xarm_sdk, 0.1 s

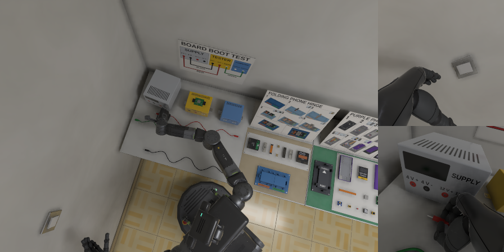R 753 -223 7, 39 15 -91, 36 -93 0, 0, tips 18 38 105, 18 59 106, 6 45 62, -10 44 56, -22 42 51. L 399 401 385, 89 -45 11, -46 -85 26, 96, tips 15 12 123, 21 -106 124, 4 -106 125, -13 -107 122, -28 -104 102. Base. Camera 285 -49 1416, 18 -18 -97, -70 -72 0
right.set_servo_cartesian([753.0, -222.7, 7.5, 179.9, -24.9, 21.3])
right.set_gripper_position(0)
right.move_thumb(18.4, 38.5, 104.7)
right.move_index(18.4, 59.0, 106.1)
right.move_middle(6.3, 44.7, 62.4)
right.move_ring(-9.9, 43.7, 55.5)
right.move_little(-21.9, 42.0, 50.7)
left.set_servo_cartesian([399.4, 401.3, 385.2, 67.4, -73.9, 84.8])
left.set_gripper_position(850)
left.move_thumb(15.0, 12.0, 123.1)
left.move_index(21.1, -105.6, 124.2)
left.move_middle(4.0, -106.2, 125.3)
left.move_ring(-12.6, -106.9, 121.5)
left.move_little(-28.2, -104.4, 102.2)
base.move(0.0, 0.0, 0.0)

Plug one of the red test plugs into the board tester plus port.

right.set_servo_cartesian([734.3, -219.9, 22.4, 180.1, -25.3, 15.7])
right.move_thumb(18.4, 46.5, 100.7)
right.move_index(19.4, 51.0, 102.1)
right.move_middle(6.3, 44.0, 63.2)
right.move_ring(-10.0, 43.9, 55.2)
right.move_little(-21.6, 42.0, 50.7)
left.set_servo_cartesian([399.4, 401.3, 385.1, 67.4, -74.0, 84.8])
